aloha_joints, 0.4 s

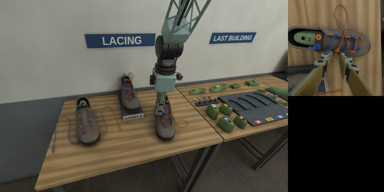R joints 5 38 107 -2 29 102, 806 -71 125, 10 -3 -99, -96 26 -11, 24. Torso joints 162. Camera 305 176 585, 79 -25 -56, -28 -96 3
[0.083, 0.670, 1.864, -0.034, 0.504, 1.786, 0.14, 0.162]

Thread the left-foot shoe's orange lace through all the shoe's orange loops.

[0.083, 0.670, 1.864, -0.034, 0.504, 1.785, 0.00, 0.162]
